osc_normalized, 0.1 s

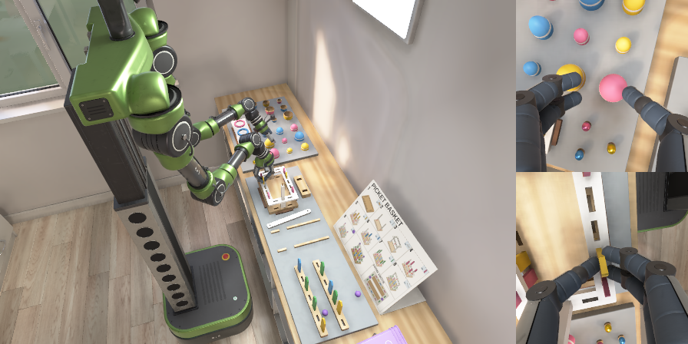R 415 113 879, -13 -8 -99, -99 5 13, 1, tips 0 -9 145, 12 9 146, -12 9 146. L 530 367 904, 45 18 -87, 16 -98 -12, 43, tips 0 31 145, 12 -30 146, -12 -29 146. Base. Camera 178 -983 2070, 13 69 -71, 96 -26 -7

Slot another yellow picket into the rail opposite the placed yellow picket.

[0.000, 0.001, -0.004, 0.000, 0.000, 0.000, 1.00, 0.000, 0.000, 0.000, 0.000, 0.000, 0.000, 0.000, 0.000, 0.000, 0.000, 0.000, 0.000, 0.000, 0.000, 0.000, 0.31, 0.000, 0.000, 0.000, 0.000, 0.000, 0.000, 0.000, 0.000, 0.000, 0.000, 0.000, 0.000]
